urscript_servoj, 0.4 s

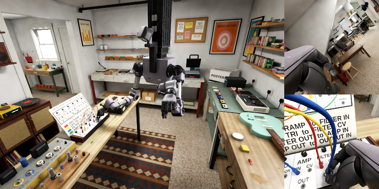R joints 3 9 92 -24 -73 119, 506 -420 908, 59 9 -80, -16 -96 -22, 0, tips 14 39 124, 21 53 125, 5 44 71, -11 40 62, -27 38 56. L joints 28 17 123 -5 -89 15, 565 393 1256, 43 21 -88, -84 -26 -47, 7, tips 15 -31 124, 22 -62 125, 5 -43 74, -11 -40 66, -27 -37 59. Torso joints 724. Base. Camera 1177 719 1678, -72 -58 -38, -62 79 -3
servoj([0.0528, 0.1561, 1.6072, -0.4103, -1.2654, 2.0742]) # right
rq_move(255) # right
set_thumb([0.014, 0.039, 0.124]) # right
set_index([0.021, 0.053, 0.125]) # right
set_middle([0.005, 0.044, 0.071]) # right
set_ring([-0.011, 0.040, 0.062]) # right
set_little([-0.027, 0.038, 0.056]) # right
servoj([0.4918, 0.2905, 2.1411, -0.0896, -1.5515, 0.2532]) # left
rq_move(237) # left
set_thumb([0.015, -0.031, 0.124]) # left
set_index([0.022, -0.062, 0.125]) # left
set_middle([0.005, -0.043, 0.074]) # left
set_ring([-0.011, -0.040, 0.066]) # left
set_little([-0.027, -0.037, 0.059]) # left
set_torso([0.724])
set_base([0.000, 0.000, 0.0000])

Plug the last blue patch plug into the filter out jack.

servoj([0.0469, 0.1543, 1.5969, -0.4139, -1.2514, 2.0813]) # right
set_thumb([0.017, 0.051, 0.120]) # right
set_index([0.020, 0.041, 0.120]) # right
set_middle([0.005, 0.044, 0.065]) # right
set_ring([-0.011, 0.041, 0.057]) # right
set_little([-0.027, 0.039, 0.053]) # right
servoj([0.4908, 0.2916, 2.1421, -0.0888, -1.5520, 0.2537]) # left
set_middle([0.005, -0.044, 0.073]) # left
set_ring([-0.012, -0.040, 0.066]) # left
set_little([-0.027, -0.038, 0.059]) # left
set_base([0.000, 0.000, 0.0003])
